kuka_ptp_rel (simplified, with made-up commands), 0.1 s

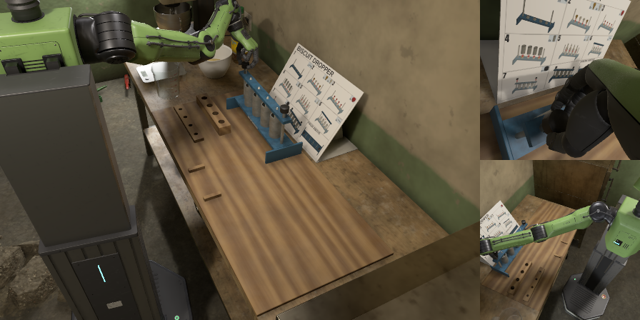R joints 46 45 47 -110 93, 448 -621 227, 3 14 -99, -67 -73 -12, 25, tips 14 28 124, 24 68 125, 6 67 124, -10 42 57. Torso joints 887. Base. Camera -906 -228 969, 72 -20 -66, -26 -96 0

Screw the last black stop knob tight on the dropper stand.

PTP_REL {A1 2.58, A2 -0.39, A3 -3.72, A4 -0.52, A5 8.16}
GRIP(24.0)
SET_thumb({thumb_x -1.0, thumb_y -5.2, thumb_z 1.1})
SET_index({index_x 0.0, index_y 2.9, index_z 0.0})
SET_middle({middle_x 0.0, middle_y 2.9, middle_z -0.1})
